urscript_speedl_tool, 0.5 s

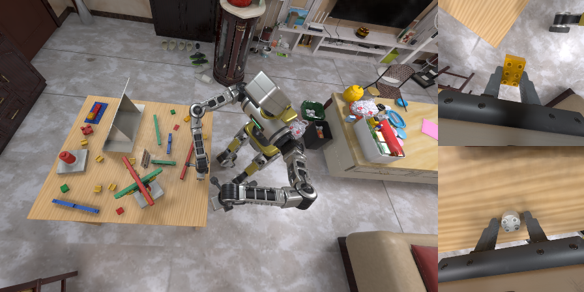R 17 1158 397, 0 100 0, 1 0 100, 47. L 113 846 158, -1 100 0, 92 1 39, 31. Base. Camera 1174, 10 88 47, 99 -12 0

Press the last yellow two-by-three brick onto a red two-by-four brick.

speedl(in_tool([0.000, 0.000, -0.017, 0.00, 0.00, 0.00]), a=5) # right
rq_move(254) # right
speedl(in_tool([0.000, 0.000, 0.000, 0.00, 0.00, 0.00]), a=5) # left
rq_move(207) # left
set_base([0.000, 0.000, 0.000])
